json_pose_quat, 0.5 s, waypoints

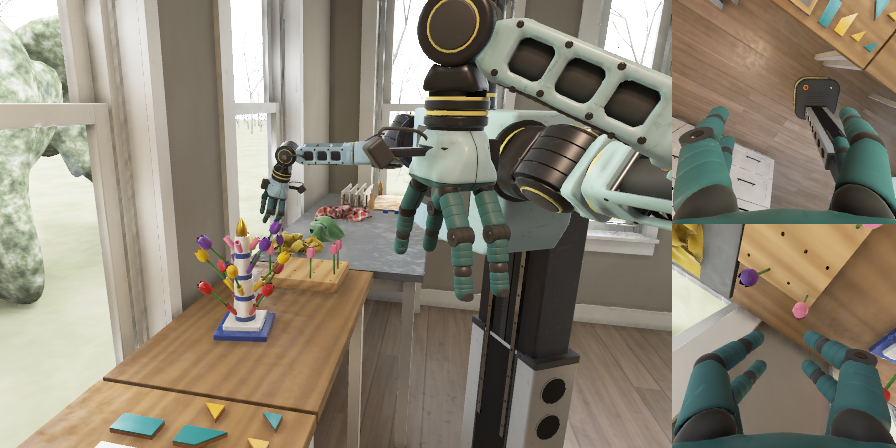R 313 -717 241, 23 -28 -93, 0 96 -28, 40, tips 19 -28 131, 19 28 131, -19 28 131, -19 -28 131. L 297 331 447, 0 0 -100, 0 -100 0, 112, tips 19 66 131, 19 -66 131, -19 -66 131, -19 66 131. Base. Camera 537 721 604, -29 -92 -26, -96 30 1
{"right": {"position": [0.313, -0.717, 0.241], "rotation": [0.117, -0.018, 0.983, -0.142], "gripper": 0.040, "thumb": [0.019, -0.028, 0.131], "index": [0.019, 0.028, 0.131], "middle": [-0.019, 0.028, 0.131], "ring": [-0.019, -0.028, 0.131]}, "left": {"position": [0.297, 0.331, 0.447], "rotation": [0.001, -1.000, 0.000, 0.001], "gripper": 0.112, "thumb": [0.019, 0.066, 0.131], "index": [0.019, -0.066, 0.131], "middle": [-0.019, -0.066, 0.131], "ring": [-0.019, 0.066, 0.131]}, "base": [0.000, 0.000, 0.000]}

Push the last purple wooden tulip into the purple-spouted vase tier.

{"right": {"position": [0.261, -0.788, 0.192], "rotation": [0.202, 0.278, 0.936, -0.082], "gripper": 0.041, "thumb": [0.018, -0.028, 0.131], "index": [0.019, 0.029, 0.131]}, "left": {"rotation": [0.001, -1.000, 0.000, 0.000]}}
